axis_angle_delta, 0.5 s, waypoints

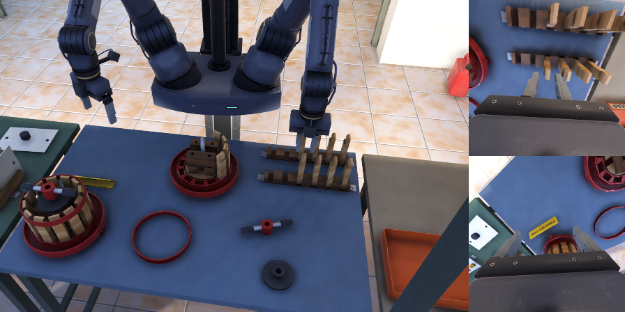R 393 -309 247, -1 0 -100, 56 83 -1, 100. L 406 291 150, 0 0 -100, 10 100 0, 30. Base. Camera 1242 119 931, -71 -3 -70, -5 100 0

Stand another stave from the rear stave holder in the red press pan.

right position: 0.0 0.0 0.0; rotation: 0.16 -0.05 -0.99 0.6
left position: 0.0 0.0 -5.7; rotation: 0.15 0.40 -0.90 0.1
base: 0.0 0.0 0.0
